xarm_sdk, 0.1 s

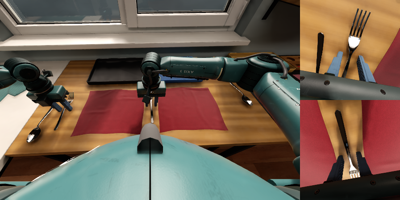R 417 -5 12, 0 0 -100, -4 100 0, 31. L 388 387 13, 0 -1 -100, 7 -100 1, 36. Base. Head 0 52. Camera 105 0 432, 62 0 -78, 0 -100 0
right.set_servo_cartesian([417.0, -5.2, 12.1, -179.8, 0.0, -177.5])
right.set_gripper_position(236)
left.set_servo_cartesian([387.9, 387.1, 13.5, 179.6, 0.2, 3.9])
left.set_gripper_position(274)
base.move(0.0, 0.0, 0.0)
head.move(0.0, 51.5)

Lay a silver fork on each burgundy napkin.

right.set_servo_cartesian([417.0, -5.2, 12.1, -179.7, -0.1, -177.5])
right.set_gripper_position(0)
left.set_servo_cartesian([388.0, 388.2, 13.5, 179.6, 0.2, 3.9])
left.set_gripper_position(0)
base.move(-0.1, 0.0, 0.0)
